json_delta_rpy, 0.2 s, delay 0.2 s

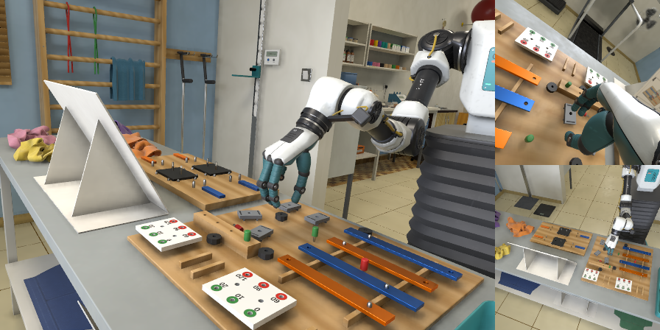R 660 -243 88, 0 0 -100, 95 -32 0, 35, tips 15 22 124, 24 72 125, 6 72 125, -10 40 66, -22 39 59. Base. Camera 1222 129 315, -74 -63 -24, -66 75 7

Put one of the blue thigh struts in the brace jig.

{"arm": {"position": {"x": 1.0, "y": 3.6, "z": 0.4}, "grip": 0.36}}
